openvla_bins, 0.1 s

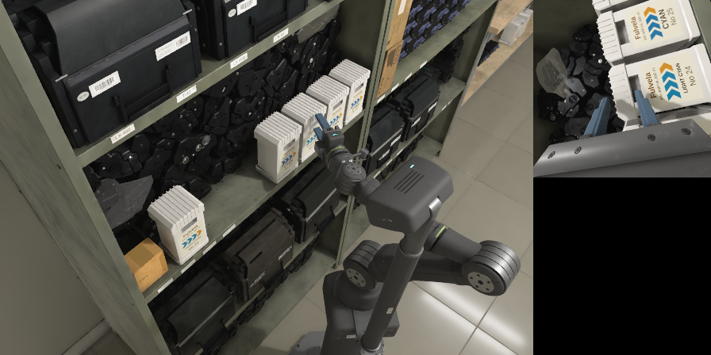R 155 -158 1425, -31 -72 62, 0 65 76, 46. Camera 1141, 0 -65 -76

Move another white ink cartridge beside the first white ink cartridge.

126 124 132 128 128 128 106
